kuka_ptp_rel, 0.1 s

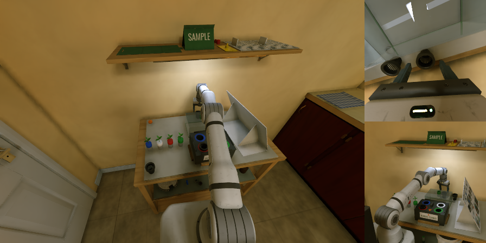R joints 6 70 36 -1 66 5, 844 -86 96, 14 -3 -99, 18 98 0, 74. Torso joints 533. Base. Camera 7 142 750, 73 -7 -68, -10 -100 0

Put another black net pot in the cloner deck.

PTP_REL {A1 -0.04, A2 0.55, A3 -0.25, A4 -0.03, A5 -0.30, A6 0.19}
GRIP(67.7)
